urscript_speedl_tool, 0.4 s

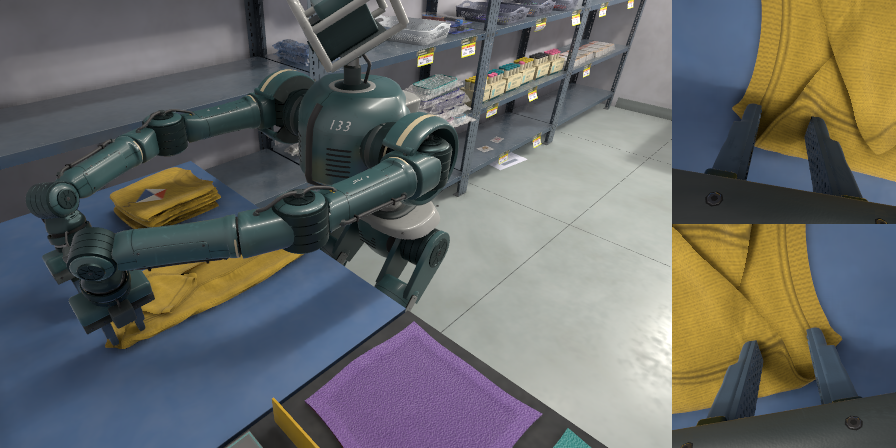R -443 596 633, 20 97 -14, -72 5 -69, 36. L -370 596 552, -12 97 21, 75 -5 66, 36. Base. Camera 1416, 0 56 83, 100 0 0

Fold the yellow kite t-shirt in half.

speedl(in_tool([0.000, -0.001, 0.018, 0.00, 0.00, 0.00]), a=5) # right
rq_move(171) # right
speedl(in_tool([0.001, -0.001, 0.014, 0.00, 0.00, 0.00]), a=5) # left
rq_move(171) # left
set_base([0.000, 0.000, 0.000])
